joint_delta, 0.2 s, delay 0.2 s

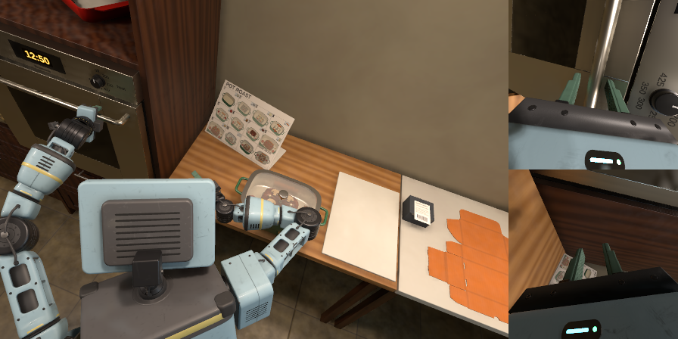R joints 104 74 -89 135 -9 -50 158, 558 -268 1050, 98 20 -9, 0 42 91, 34. L joints 142 11 -91 54 81 -49 -71, 763 32 1275, 82 -34 -46, 35 -33 88, 46. Torso joints 400. Base. Camera -174 -13 2081, 52 -37 -77, -42 -89 15

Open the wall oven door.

R500500500499499501500500 L493488503478502504487481
